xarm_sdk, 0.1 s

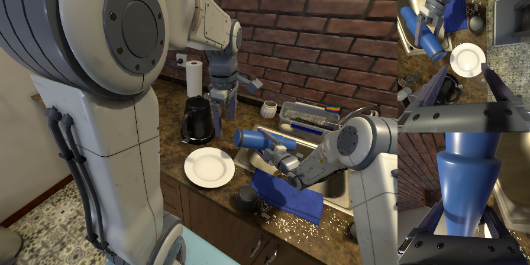R 839 122 114, 64 75 -17, -28 3 -96, 73. L 636 197 297, 14 -8 -99, -99 3 -15, 80. Camera 232 45 621, 65 40 -65, 53 -85 0
right.set_servo_cartesian([839.3, 122.0, 114.0, -100.0, 13.3, -42.7])
right.set_gripper_position(780)
left.set_servo_cartesian([636.3, 196.9, 296.9, -171.6, -4.0, -92.5])
left.set_gripper_position(850)

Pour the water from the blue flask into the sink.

right.set_servo_cartesian([846.8, 116.6, 125.2, -96.3, 25.0, -43.0])
right.set_gripper_position(672)
left.set_servo_cartesian([632.3, 145.6, 247.2, -174.4, -1.2, -114.4])
